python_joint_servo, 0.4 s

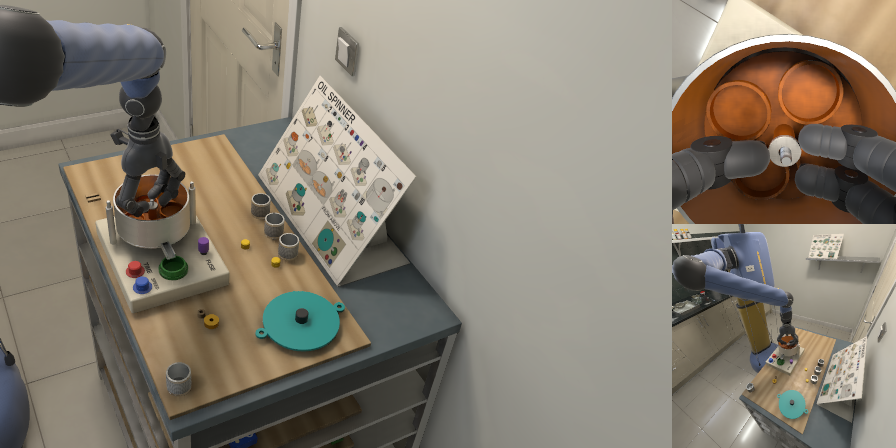R joints 97 30 -119 109 -63 -4 119, 693 -124 130, 2 1 -100, 67 74 2, 18, tips 0 -21 159, 15 19 160, -15 19 160. Torso joints 894. Base. Camera 807 -1327 1141, 17 74 -65, 98 -14 11
arm.servo_j([1.692, 0.531, -2.084, 1.908, -1.095, -0.067, 2.073])
arm.gripper.move(0.018)
arm.move_thumb(0.000, -0.021, 0.159)
arm.move_index(0.015, 0.019, 0.160)
arm.move_middle(-0.015, 0.019, 0.160)
torso.move(0.894)
base.move(0.000, 0.000, 0.000)

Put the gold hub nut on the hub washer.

arm.servo_j([1.710, 0.532, -2.088, 1.915, -1.094, -0.054, 2.069])
arm.gripper.move(0.036)
arm.move_thumb(0.000, -0.030, 0.159)
arm.move_index(0.015, 0.028, 0.160)
arm.move_middle(-0.015, 0.028, 0.160)
torso.move(0.896)
